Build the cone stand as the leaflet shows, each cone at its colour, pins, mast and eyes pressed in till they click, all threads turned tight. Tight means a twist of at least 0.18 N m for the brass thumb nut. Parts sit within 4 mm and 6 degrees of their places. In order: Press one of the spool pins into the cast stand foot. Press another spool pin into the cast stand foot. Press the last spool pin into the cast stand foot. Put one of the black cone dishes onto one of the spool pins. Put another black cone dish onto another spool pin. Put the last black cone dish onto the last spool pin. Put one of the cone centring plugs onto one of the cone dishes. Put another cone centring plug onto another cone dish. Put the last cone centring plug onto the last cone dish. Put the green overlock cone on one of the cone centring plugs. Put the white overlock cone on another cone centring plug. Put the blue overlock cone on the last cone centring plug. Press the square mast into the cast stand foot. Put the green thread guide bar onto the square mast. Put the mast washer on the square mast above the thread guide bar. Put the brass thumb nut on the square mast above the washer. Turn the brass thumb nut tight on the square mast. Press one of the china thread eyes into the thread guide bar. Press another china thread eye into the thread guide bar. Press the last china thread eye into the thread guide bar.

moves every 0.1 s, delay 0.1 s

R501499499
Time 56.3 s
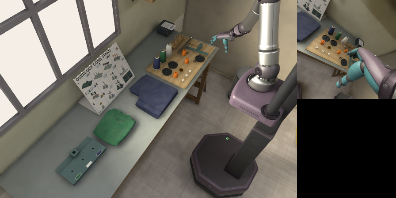C553 R620775565500600500422500562096t515488623i521606624m504606625r487607622l472604602e636648505

B502502500
B509507502
R500500499 B518514504
B527522506
B535529507
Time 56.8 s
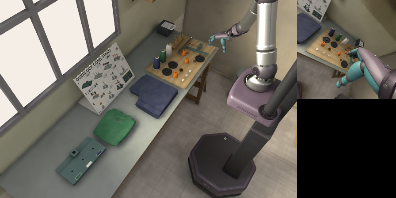C553 R609774564500600500421500561096t515488623i521606624m504606625r487607622l472604602e628648505

B542535508
B548539509
B552542510
B554544511
B554544511
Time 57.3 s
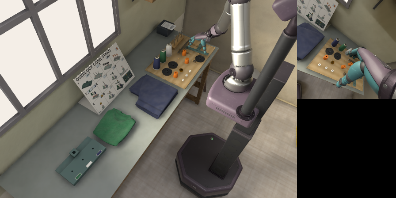C553 R571775562500600500419500559096t515488623i521606624m504606625r487607622l472604602e594648503

B553543511
R501499499 B550541510
B546538509
B541534508
B535528507
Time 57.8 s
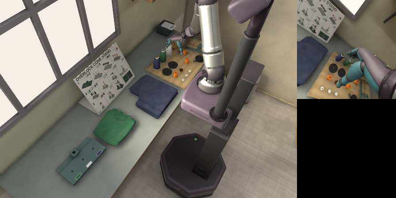C553 R539775558500600500417500556096t515488623i521606624m504606625r487607622l472604602e560648499

B527521506
B518514504
B508507502
hold
hold
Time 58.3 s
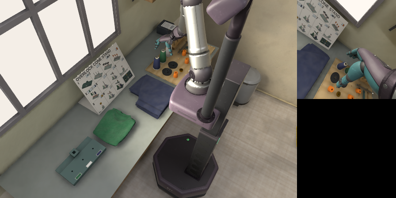C553 R528774556500600500416500555096t515488623i521606624m504606625r487607622l472604602e549648498

hold
hold
hold
hold
hold
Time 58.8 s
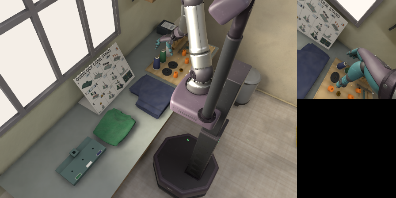C553 R528775556500600500416500555096t515488623i521606624m504606625r487607622l472604602e549648498

hold
R501502499
R501507499e500508500
R501515499e500516500
R501522499e500523500
R501528499e499527503
R501531499e498529505
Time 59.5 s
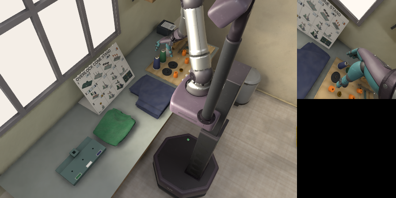C553 R528781556500600500416500555096t515488623i521606624m504606625r487607622l472604602e549655499

R501530500e499528504
R500527500e500527502
R500525500e500526500
R501524499e500525498
R501526499e500526500
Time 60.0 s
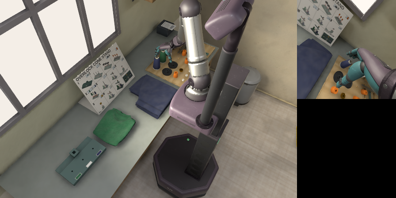C553 R527793556500600500416500555096t515488623i521606624m504606625r487607622l472604602e549667500

R501524499e501525499
R501525499e500525500
R501523499e500525499
R501524499e500525500
R501524499e500525499
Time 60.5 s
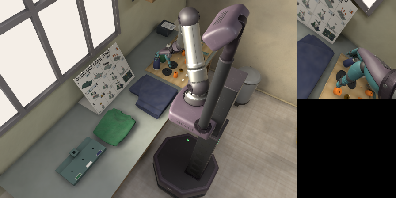C553 R528804556500600500416500555096t515488623i521606624m504606625r487607622l472604602e549677500

R501526500e500526500
R501524500e501526498
R500520499e502524494
R500512499e502516494
hold
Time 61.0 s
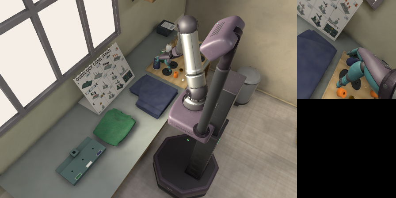C553 R528814556500600500416500555096t515488623i521606624m504606625r487607622l472604602e549688498

hold
hold
hold
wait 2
Ri499500500m500495500r500499500
Ri497500500m500471496r500482501l500495503
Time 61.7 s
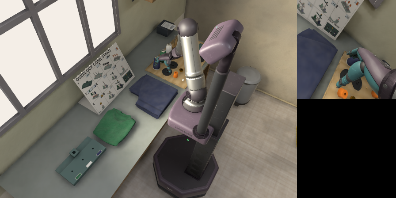C553 R527814556500600500416500555096t515488623i521606624m504605625r487606622l472604602e549688498

Ri495500500m501447477r501452490l503467506
Rm502448460r502438461l507440489
Ri497500500m502470456r502458450l507444460
Rr501484463l502472455
Rm500499489r501498481
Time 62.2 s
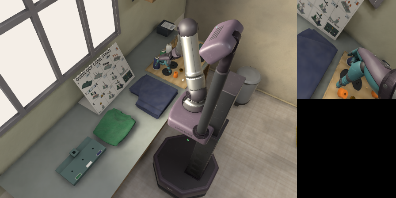C553 R527814556500600500416500555072t515488623i515605624m506544578r490541575l479538571e549688498

Rm500499497l501500492
R501499500t500504501i500493501r500500495l501500496
R501493500t500512501i500484500
R502485501500501500500t500514501i500485497
R503475506500502500500t500512498i500487489
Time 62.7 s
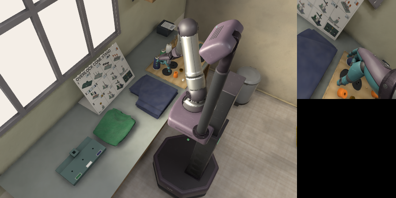C553 R527813557500600500417500555053t515499624i515590624m506543575r490540566l479539560e550687497

R506469514500504500500t500510493i501488484
R510469530500507501500t500512485i501489487
R515474544501510501500t500510485i501490494
R519482556501513501500t501511489i501490498
R521490562501514501500t501511496i500495500
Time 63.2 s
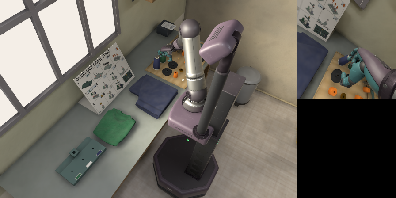C553 R533801573499600500425499566023t516518607i517570608m506543575r490540566l479539560e551686495

R522495566501516501500t501510499i500495500
R523499567501517501500t500503499i500498499
R522500566502518501500t500504498i501492497m500500498r500500498l500500498
R523501566502518501500t500501500i500498500m500501500r501500500l500500499
R522500566503518501500t501502500i500499501r500500501e494528535
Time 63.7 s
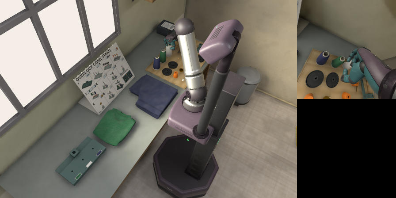C553 R541800599498600502441498581012t517527606i518564606m506543573r490540565l479539559e546696509

R522500566502518501500i500500501m500500501r500500501e495530535
R522500566502518501500t501508497i502491497m500500498r500501498l500500499
R522501566502517500500t500502500i500500501m500499500r500501500l500500501
R521503565503515500500t500500501i499503501m500500501r500500501
R520505562503514500500
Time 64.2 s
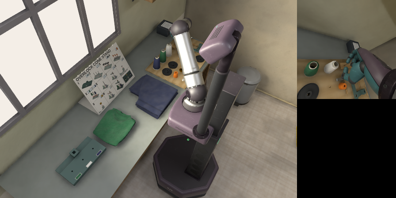C553 R550801628498600504463496593008t518530606i518563608m506543574r490541566l478539560e543711525

R518508554502511500500
R515512544502509500500
R510514529
R506514516502504500500
R503509507
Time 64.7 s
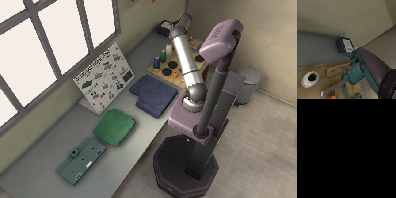C553 R556806646499600506475494597010t518529607i517565608m506543574r490540566l478539560e545727536

hold
hold
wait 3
R500498498
hold
R500498497
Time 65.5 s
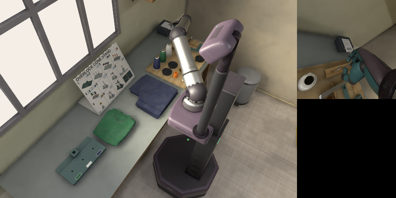C553 R556807646499600506476493597010t518529607i517565608m506543574r490540566l478539560e545728537

hold
hold
hold
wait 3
R500506499500500501500
R499514499
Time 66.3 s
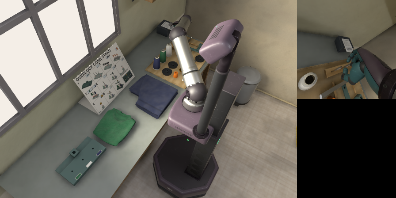C553 R556808646499600507476493597010t518529607i517565608m506543574r490540566l478539560e544728537

R499524499e505510506
R499529499e505512507
R500526499
R500520499
R500511499
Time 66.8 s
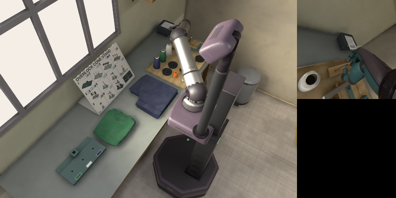C553 R556818646498600506476494597011t518529607i517565608m506543574r490540566l478539560e546733539

hold
hold
hold
Rt500505500i501495500
hold
Ri501495500
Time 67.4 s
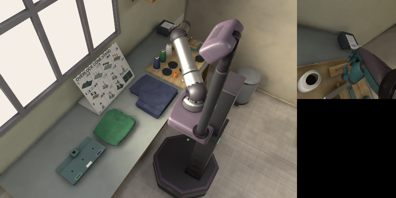C553 R556820646498600506476493597004t518533607i518561608m506543574r490540566l478539560e546733539

Ri500495500
Rt500501500i500495500
Rt500501500i500495500
Rt500503500i501495500
Rt500503500i501495500
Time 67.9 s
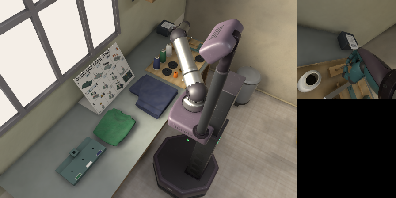C553 R556820646498600506476493597000t518535607i519556609m506543574r490540566l478539560e546733539

Rt500500499i500498499l501500499
Rt500503497i500497497m500500498r500500498l501500498
Rt501506496i501494495m500500497r500500497l501500497
Rm500500497r500500497
R500495498t501507497i501494497m500500497r500500497l501500497
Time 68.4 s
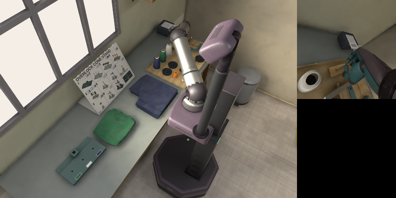C553 R556820646498600506476493597000t518535606i519554607m506544572r490540564l479539557e546733539

R500487498m500500497r500500497
R500475498m500500497r500500497l501500498
R500463499m500500497r500500497l500500498
R500453498
R498447495500498500500m500500497r500501497l500500498
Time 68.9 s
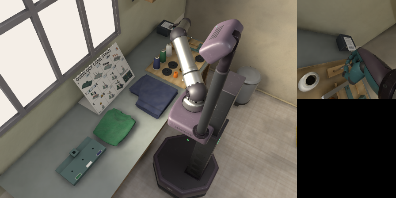C553 R556809646498600507476493597000t518536606i519554608m506544567r490540559l479539554e545729537

R494446487500497500500
R488450476500496500500m500500497l500501498e493464476
R480458464499495500500e488458468
R472466453499494500500m500501498r499501499l500501499e486455461
R468475446499493500500e485456456
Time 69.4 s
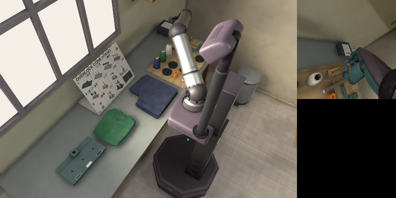C553 R548788634498600506469493595000t517536606i519554608m507544563r490541557l479540551e541713526

R466484441500493500500e488458453
R465490439500492500500r500501499l500501500e491462453
R465495439500492500500e495465453
R465497439499491500500e499469455
R465499439499491500500e502472456
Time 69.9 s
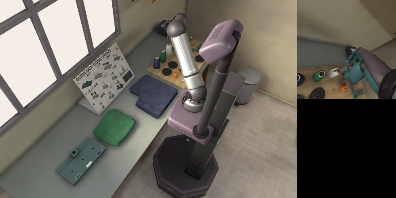C553 R535785611497600507460493591000t517536606i519554608m507545563r490542556l478541551e538696506

R465500439499491500500e505475457
R465501439499491500500e508477458
R465501439499490500500
R465501439500490500500
R465501439500489500500
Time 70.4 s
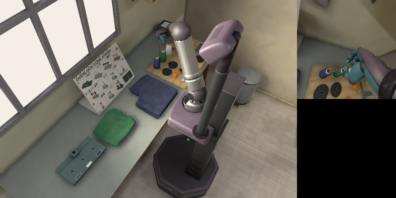C553 R519786585496600506447493585000t517536606i519554608m507545563r490542556l478541551e542686487

R465501440500489500500
R465501440499489500500
R465501440499489500500
R466501440499489500500
R466501440500489500500
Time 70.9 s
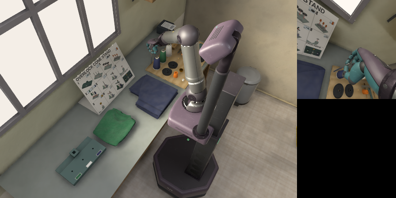C553 R504786559496600505434493575000t517536606i519554608m507545563r490542556l478541551e549681473

R466501440500488500500
R465501440500488500500
R465501440499488500500
R465501440499488500500
R466501440499488500500
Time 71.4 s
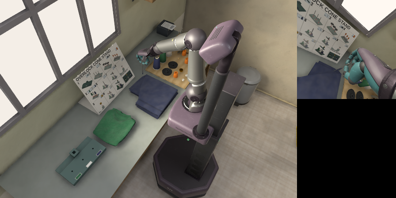C553 R488787533495600504422494563000t517536606i519554608m507545563r490542556l478541551e555679464

R466501440500488501500
R465500440500488501500
R465500440500488501500
R465500440499488500500
R466501440499488500500e487502478
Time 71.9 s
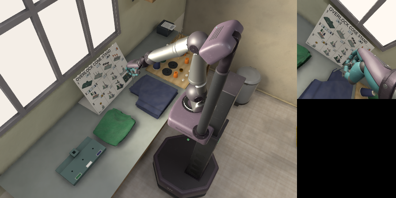C553 R471788505494600503412493546000t517536606i519554608m507545563r490542556l478541551e556679459

R466501440499488500500e484504473
R466500440500488500500e483506470
R465500439500487500500e484507470
R465500440500488501500
R465500440500488501500
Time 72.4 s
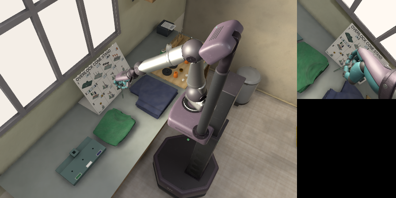C553 R457788481494600502405494531000t517536606i519554608m507545563r490542556l478541551e548681446

R466500440499488501500
R466500440499488500500
R466500441499489500500
R466500441500489500500e482514473
R466500441500489501500
